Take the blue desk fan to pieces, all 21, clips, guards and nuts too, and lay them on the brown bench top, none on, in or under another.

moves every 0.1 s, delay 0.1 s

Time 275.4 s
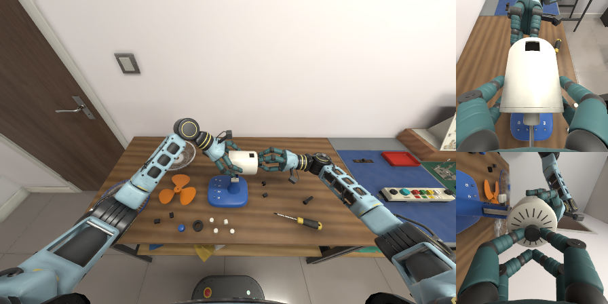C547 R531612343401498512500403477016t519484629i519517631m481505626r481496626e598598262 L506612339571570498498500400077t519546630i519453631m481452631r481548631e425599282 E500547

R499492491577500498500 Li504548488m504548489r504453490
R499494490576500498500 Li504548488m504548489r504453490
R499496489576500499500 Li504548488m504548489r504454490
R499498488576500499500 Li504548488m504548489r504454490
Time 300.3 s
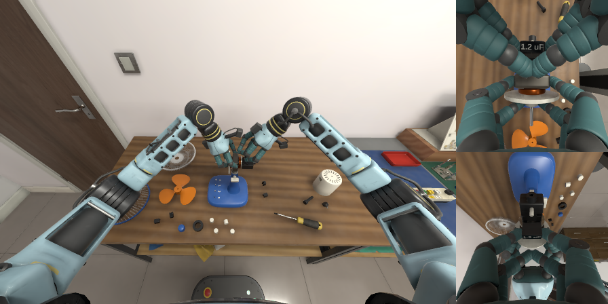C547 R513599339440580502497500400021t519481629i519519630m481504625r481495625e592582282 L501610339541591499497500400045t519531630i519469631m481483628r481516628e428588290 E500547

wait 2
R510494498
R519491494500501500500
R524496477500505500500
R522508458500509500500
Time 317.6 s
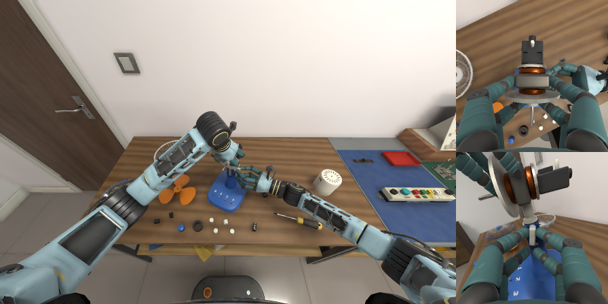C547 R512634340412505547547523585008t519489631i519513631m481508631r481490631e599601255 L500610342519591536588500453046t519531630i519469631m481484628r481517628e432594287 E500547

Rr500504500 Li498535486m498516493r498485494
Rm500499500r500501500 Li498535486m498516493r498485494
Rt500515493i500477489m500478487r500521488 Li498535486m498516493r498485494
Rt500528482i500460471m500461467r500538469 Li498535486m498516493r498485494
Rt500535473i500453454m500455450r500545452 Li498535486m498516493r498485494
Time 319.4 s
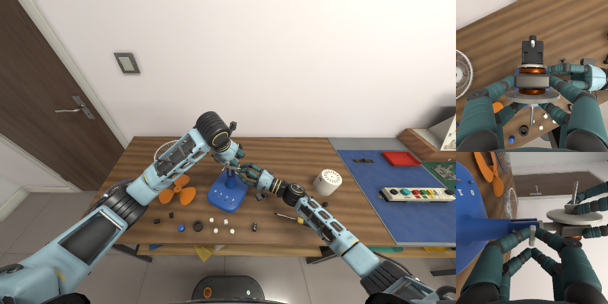C547 R513631343415500552502400503002t519492629i519510630m481503630r481494630e588612245 L500610342519591536588500452046t519531630i519469631m481484628r481517628e432594286 E500547

R498494495564500467500 Li497534487m497516493r497485494
R497495494564500466500 Li497534487m497516493r497485494
R497496493564500466500 Li497534487m497516493r497485494
R496497493564500466500 Li497534487m497516493r497485494
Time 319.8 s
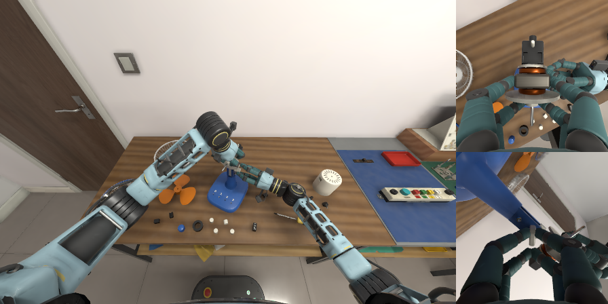C547 R513629343414496551466430437002t519492629i519510630m481503630r481494630e582616242 L500610342519591536588500452046t519531630i519469631m481484628r481517628e432594286 E500547

R496499493564500466500e482507496 Li497534487m497516493r497485494
R496500493564500466500e483506496 Li497534487m497516493r497485494
R496502493564500466500 Li497534487m497516493r497485494
R497503494564500466500 Li497534487m497516493r497485494
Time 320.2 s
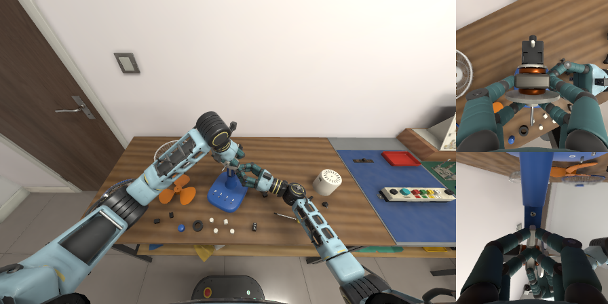C547 R512628341412495547453517413002t519492629i519510630m481503630r481494630e576618241 L500610342519591536588500452046t519531630i519469631m481484628r481517628e432594287 E500547

R497504495564500466500 Li497534487m497516493r497485494
R498505496564500466500 Li497534487m497516493r497485494
R498506497564500466500 Li497534487m497516493r497485494
R499506498565500466500 Li497534487m497516493r497485494
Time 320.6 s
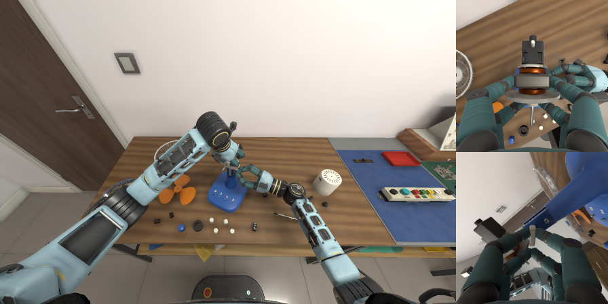C547 R511630339410497544475584453002t519492629i519510630m481503630r481494630e573619240 L500610342519591536588500452046t519531630i519469631m481484628r481517628e432594287 E500547

R500506499565500466500 Li497534487m497516493r497485494
R500506501565500466500 Li497534487m497516493r497485494
R501505502564500466500e491502499 Li497534487m497516493r497485494
R501505503564500467500 Li497534487m497516493r497485494
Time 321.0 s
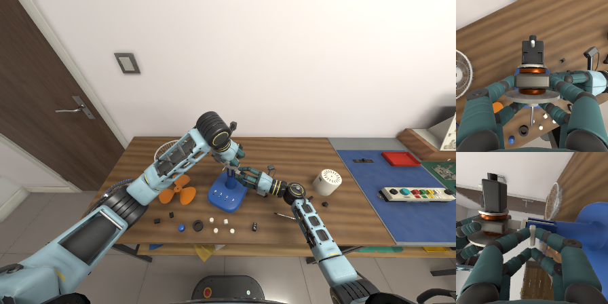C547 R511632339410502543513596524002t519492629i519510630m481503630r481494630e571620240 L500610342519591536588500452046t519531630i519469631m481484628r481517628e432594287 E500547

R502503503564500467500 Li497534487m497516493r497485494
R502502504561500468500 Li497534487m497516493r497485494
R502501503544500477500 Li497534487m497516493r497485494
R501500501524500487500 Li497534487m497516493r497485494
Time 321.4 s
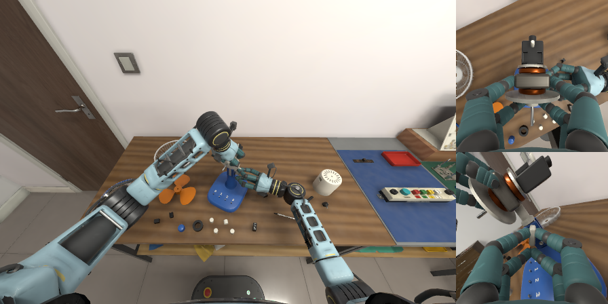C547 R512634340411505545542546578002t519492629i519510630m481503630r481494630e568620239 L500610342519591536588500453046t519531630i519469631m481484628r481517628e432594287 E500547

Li497534486m497516493r497484493
Li497534486m497516493r497484493
Li497534486m497516493r497484493
Li497535486m497516493r497484493
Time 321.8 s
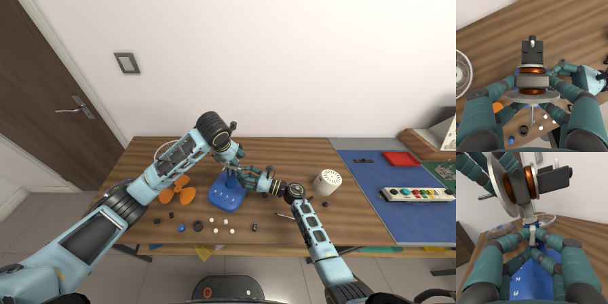C547 R512634340412506547547523586002t519492629i519510630m481503630r481494630e568620239 L500610342519591536588500453046t519531630i519469631m481484628r481517628e432594287 E500547

R500498498500500501500t500518490i500471482m500472480r500528481 Li497535486m497516493r497484493
Rt499500500i500499500m500501500r500501500 Li497535486m497516493r497484493
R501498498t500498500i500502500m500502500r500498500 Li497535486m497516493r497484493
R501499497t500496500i500504500m500504500r500496500 Li497535486m497516493r497484494
R505499496t500490500i500509500m500513500r500489500 Li497535486m497516493r497484494
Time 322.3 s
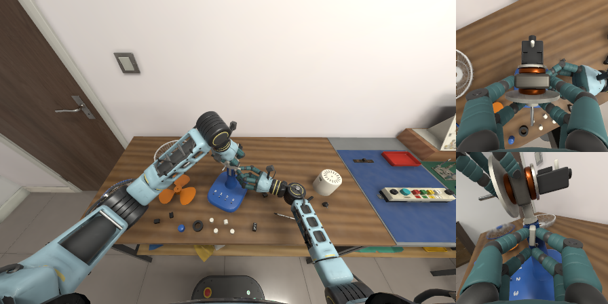C547 R512634340412505547546523585008t519489630i519513631m481506631r481492631e568620239 L500610342519591536588500453046t519531630i519469631m481484628r481517628e432594286 E500547

R510499493t500489500i500510500m500513500r500489500 Li497535486m497516493r497484493
R511499491489500506500t500493501i500506500m500511500 Li497535486m497516493r497484493
R507498491469500516500t500498501i500501500r500495500 Li497535486m497516493r497484493
R501497493451500526500i500499500e505499500 Li497535486m497516493r497484493
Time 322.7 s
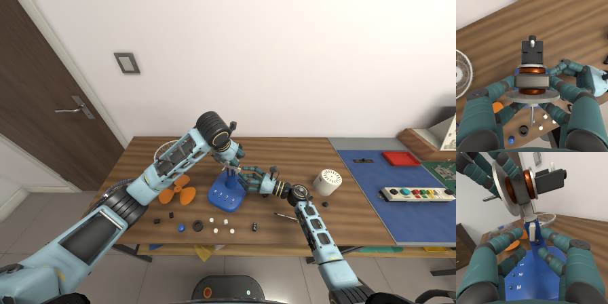C547 R515634338412505546546530584026t519479631i519521631m481519631r481482631e569620237 L500610342519591536588500453046t519531630i519469631m481484628r481517628e432594287 E500547

R498496494441500531500e505498502 Li497535486m497516493r497484494
R497495495437500533500e504498503 Li497535486m497516493r497484494
R498494496436500533500 Li497535486m497516493r497484493
R498493497436500534500 Li497535486m497516493r497484493
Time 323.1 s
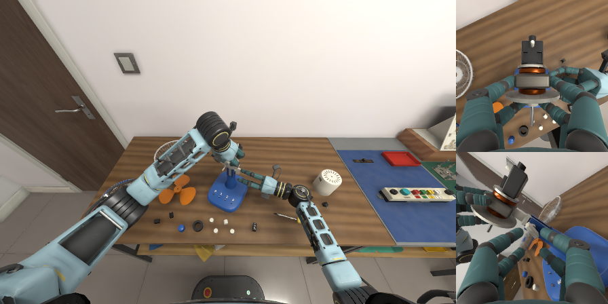C547 R515633337410503544524587543025t519480631i519520631m481520631r481480631e571620237 L500610342519591536588500453046t519531630i519469631m481484628r481517628e432594287 E500547

R499493498436500534500 Li497535486m497516493r497484493
R499493500436500534500 Li497535486m497516493r497484493
R500493501436500533500 Li497535486m497516493r497484493
R500494502436500533500 Li497535486m497516493r497484493
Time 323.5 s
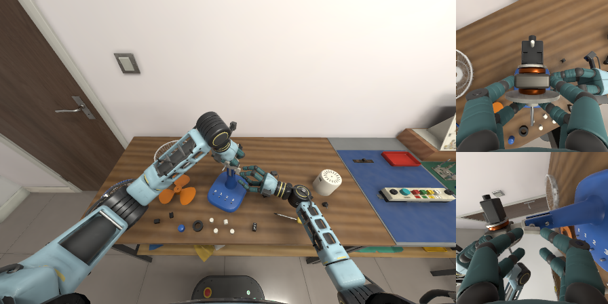C547 R515631336410499543490598481025t519480631i519520631m481520631r481480631e574619237 L500610342519591536588500453046t519531630i519469631m481484628r481517628e432594286 E500547

R500495502436500534500 Li497535486m497516493r497484493
R501496503436500534500e508498503 Li497535486m497516493r497484494
R502497503436500534500 Li497535486m497516493r497484494
R502498504436500533500 Li497535486m497516493r497484493
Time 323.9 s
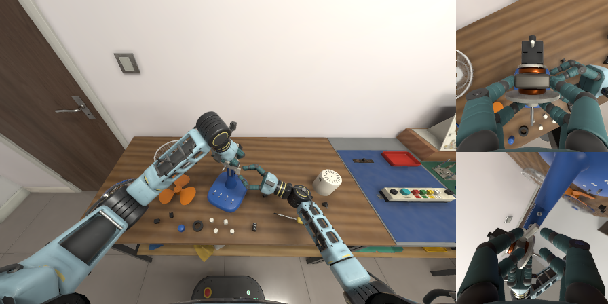C547 R516629338411495546456540420025t519480631i519520631m481520631r481480631e578618238 L500610342519591536588500453046t519531630i519469631m481484628r481517628e432594287 E500547

R502499504436500534500 Li497535486m497516493r497484493
R502500504436500534500 Li497535486m497516493r497484493
R501501504436500534500 Li497535486m497516493r497484493
R501503503436500534500 Li497535486m497516493r497484493
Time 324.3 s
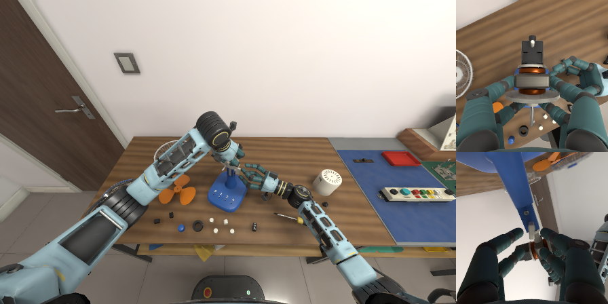C547 R517629340413495550456459420025t519480631i519520631m481520631r481480631e582616239 L500610342519591536588500453046t519531630i519469631m481484628r481517628e432594287 E500547

R501504502436500533500 Li497535486m497516493r497484493
R501505501436500533500 Li497535486m497516493r497484493
R500505501436500533500e516489511 Li497535486m497516493r497484493
R499505500436500534500e515488511 Li497535486m497516493r497484493
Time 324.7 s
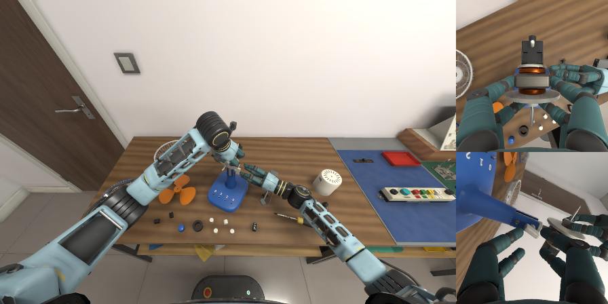C547 R518630341415499552485405473025t519480631i519520631m481520631r481480631e589612242 L500610342519591536588500453046t519531630i519469631m481484628r481517628e432594287 E500547

R498505498436500534500 Li497535486m497516493r497484494
R498505497436500534500 Li497535486m497516493r497484494
R498505496436500534500 Li497535486m497516493r497484493
R496504496436500533500 Li497535486m497516493r497484493
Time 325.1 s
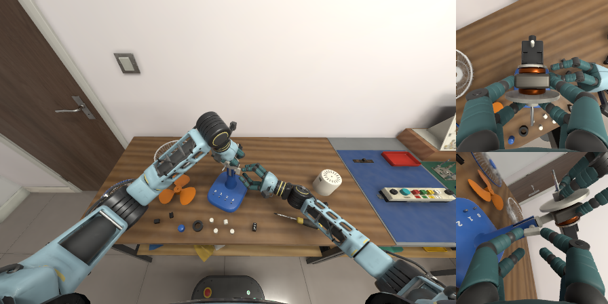C547 R517633341414503552524414544025t519480631i519520631m481520631r481480631e594608245 L500610342519591536588500453046t519531630i519469631m481484628r481517628e432594286 E500547

R493503496436500533500 Li497535486m497516493r497484493
R489502498436500533500 Li497535486m497516493r497484493
R485501499436500534500 Li497535486m497516493r497484493
R486500501447500528500 Li497535486m497516493r497484493
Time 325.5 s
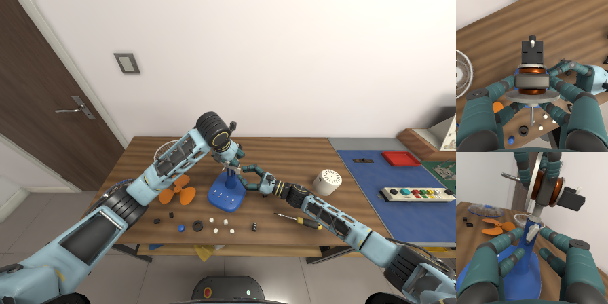C547 R515634340413505549545470584025t519480631i519520631m481520631r481480631e599603251 L500610342519591536588500453046t519531630i519469631m481484628r481517628e431594286 E500547

R490499500467500517500 Li497535486m497516493r497484493
Li497535486m497516493r497484493
R498499499496500502500 Li497535486m497516493r497484493
Li497535486m497516493r497484493
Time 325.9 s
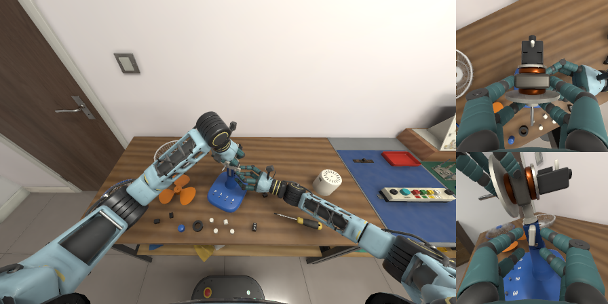C547 R512634340412505547547523586025t519480631i519520631m481520631r481480631e599600256 L500610342519591536588500453046t519531630i519469631m481484628r481517628e432594286 E500547

Li497535486m497516493r497484493
Rt500505500i500496500m500496500r500504500 Li497535486m497516493r497484493
Li497535486m497516493r497484493
Rt500505500i500496500m500496500 Li497535486m497516493r497484493
Rt500505500i500496500m500496500r500504500 Li497535486m497516493r497484493
